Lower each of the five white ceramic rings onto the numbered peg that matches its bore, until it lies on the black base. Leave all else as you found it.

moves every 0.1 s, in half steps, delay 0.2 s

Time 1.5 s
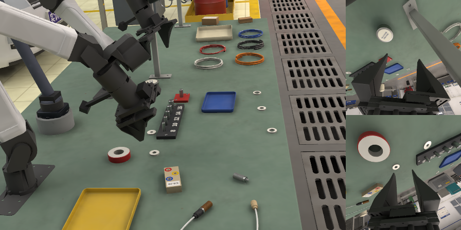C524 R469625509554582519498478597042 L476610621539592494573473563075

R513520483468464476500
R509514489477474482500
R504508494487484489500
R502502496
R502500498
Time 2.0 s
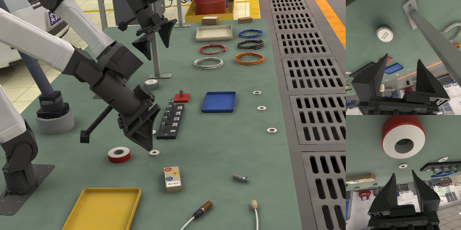C524 R471629505563576517470503595042 L476610621539592494573473563075

hold
hold
R506506502
R516518507
R519524509498502498500
R518524507498502498494
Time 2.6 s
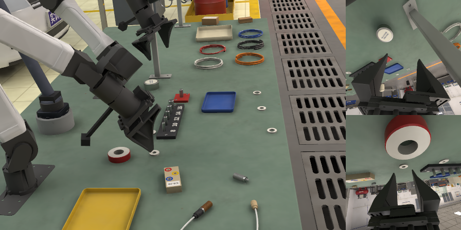C524 R472630506564575517470504595042 L476610621539592494573473563075

R512520505
R508516503
R504510502
R502506502500500498479
hold
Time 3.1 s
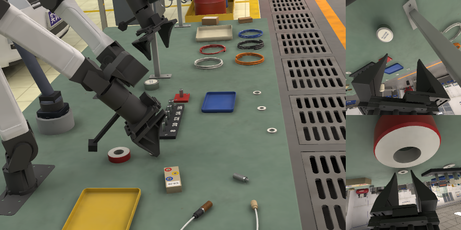C524 R475634507564575516470505595036 L476610621539592494573473563075

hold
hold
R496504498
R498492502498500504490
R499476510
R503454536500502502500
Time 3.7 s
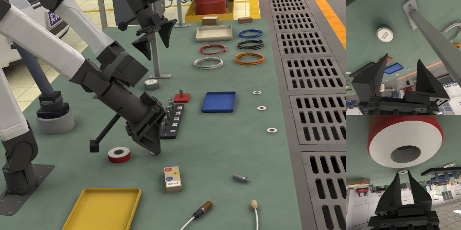C524 R475634507565574517470505595022 L476610621539592494573473563075

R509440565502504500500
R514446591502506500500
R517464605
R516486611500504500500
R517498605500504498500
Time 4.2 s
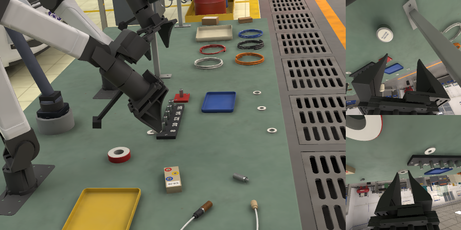C524 R478623523565575516472504596023 L476610621539592494573473563075

R512506583500504500500
R510508557500504500500
R506506530
hold
hold
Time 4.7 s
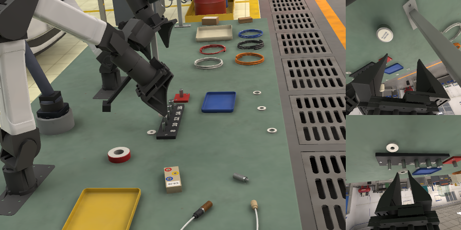C524 R481624540566574514475504597022 L476610621539592494573473563075

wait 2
R504502500
R508504499
R508508499
R504510500
R502512502
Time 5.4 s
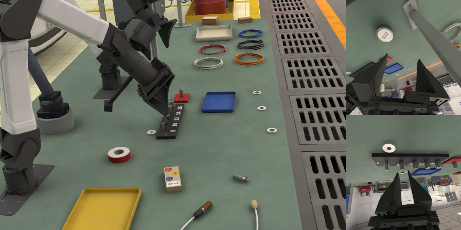C524 R482624541565574514475504597022 L476610621539592494573473563075

R502514500
R502516500
R500514500
R500512500
R502512500
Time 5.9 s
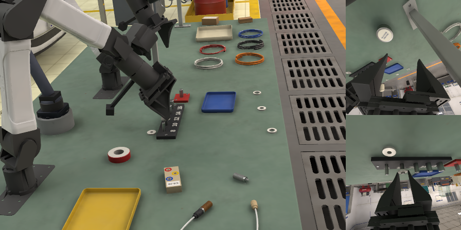C524 R482627541566574513475504597022 L476610621539592494573473563075

R502512500
R500514500
R500514502
R500512502
R502508500
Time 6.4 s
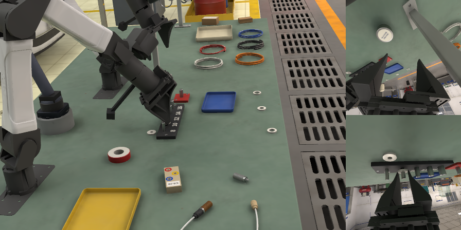C524 R482630541566574514475504597022 L476610621539592494573473563075

hold
hold
R500502500500500500510
R500502500500500500508
hold
hold
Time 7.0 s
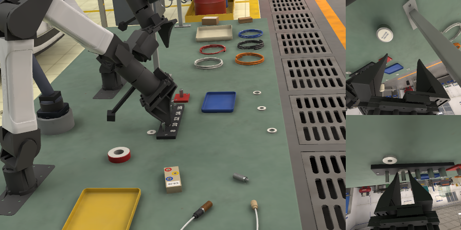C524 R482631540566574513476505597030 L476610621539592494573473563075

R500496502502500500500
R496484502502502500500
R484474497502508500500
R473472488502518500500
R457482481502526500511
R446494476502530500500
R448504476502528500500
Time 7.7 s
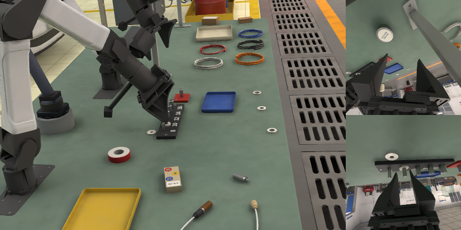C524 R478627539566574509483504598030 L476610621539592494573473563075

R459510481502524500500
R477510488500516500500
hold
hold
R498500498
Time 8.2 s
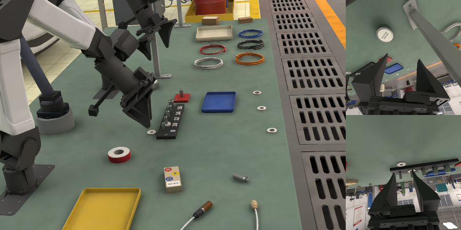C524 R469628535567575498501502600041 L476610621539592494573473563075

hold
R500508498
R506518498
R508526501
R508526501
R506524500500500500494
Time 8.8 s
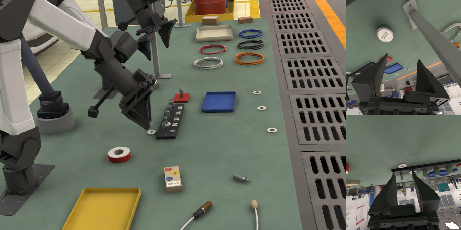C524 R470630535567575497501503600041 L476610621539592494573473563075

R504518500
hold
R502506500
R502506500500500500479
hold
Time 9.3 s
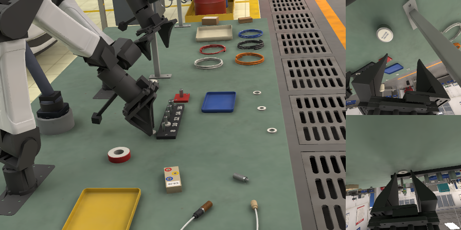C524 R471634535567574497501503600035 L476610621539592494573473563075

hold
hold
R496506496
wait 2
R498492496498498502500
R502476494498494502500
R511454493498484502500
R519440491500476500500
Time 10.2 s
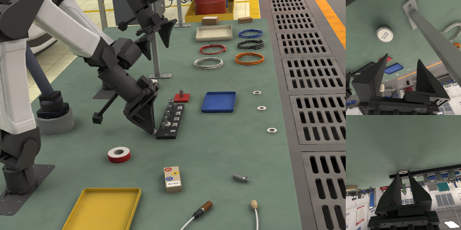C524 R471633535567574498501503600022 L476610621539592494573473563075

R523448492500470500500
R527466490500466498500
R527484488498464500500
R527494488500466498500
R523502492500472498500
